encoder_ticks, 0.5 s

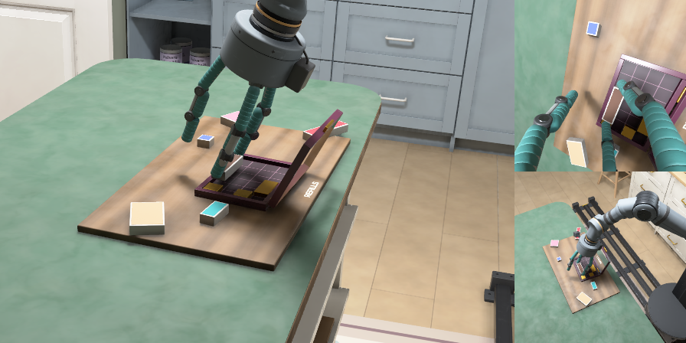R joints -6 50 57 82 24 30 139, 639 -306 56, 37 -5 -93, -57 -80 -18, 76. Torso joints 802. Camera 342 705 494, 21 -89 -41, -97 -25 4
1980,2622,2700,2985,2316,2386,3624,76,802

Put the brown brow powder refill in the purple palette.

1984,2619,2709,2977,2325,2392,3613,74,802
